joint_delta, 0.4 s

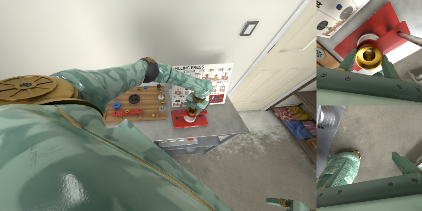R joints 24 65 -53 88 84 -73 41, 351 -449 843, 0 0 -100, 0 -100 0, 110. L joints 73 17 -100 64 101 -80 70, 513 114 906, 1 0 -100, -8 -100 0, 60. Torso joints 455. Base. Head 40 55. Camera 88 46 1482, 44 37 -82, 64 -77 0

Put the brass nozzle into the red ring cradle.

L490495500488492509493487 B500500500
